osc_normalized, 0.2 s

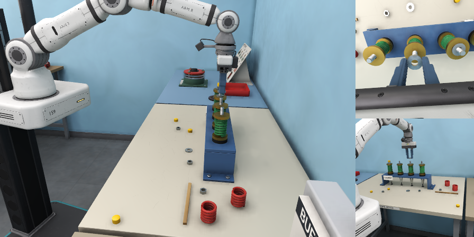R 761 168 255, -1 -1 -100, -23 97 -1, 27. Base. Camera 928 -724 507, -32 87 -38, 94 35 1

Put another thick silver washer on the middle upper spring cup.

[-0.003, 0.001, -0.087, 0.000, 0.000, 0.000, 1.00, 0.000, 0.000, 0.000]
